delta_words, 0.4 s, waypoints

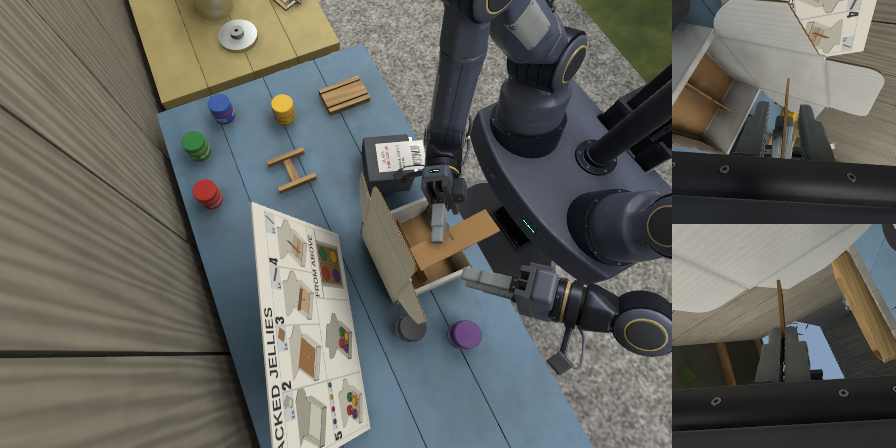R 176 644 196, -17 -8 -98, 43 89 -14, 2. L 218 615 117, -81 47 35, -44 -88 16, 27. Base. Camera 861, -1 94 33, 100 1 0

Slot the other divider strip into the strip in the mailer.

R up 2 near 27 tipnear 1 tipright 1 close 2 L right 0 tipaway 0 B500500500
